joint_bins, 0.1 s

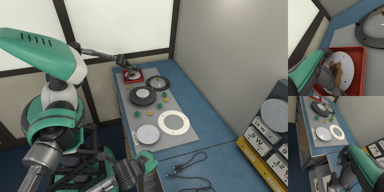R joints 105 115 -78 126 118 -71 -34, 360 -380 957, 1 0 -100, 72 70 1, 29, tips 16 16 107, 16 78 107, 6 43 74, -10 40 66, -22 39 59. L joints 114 89 -112 116 48 -67 75, 502 444 817, 0 2 -100, -80 -60 -1, 96, tips 14 22 117, 21 -119 116, 4 -118 118, -13 -115 118, -28 -111 98. Torso joints 167. Base. Camera 296 -664 1605, 19 72 -67, 96 -27 -1

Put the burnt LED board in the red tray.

128 128 128 128 128 128 128 78 128 128 128 128 128 128 128 128 128 128 128 128 128 128 128 128 128 128 128 128 128 128 255 128 128 128 128 127 127 128 127 127 128 127 127 128 127 127 128 128 128 128
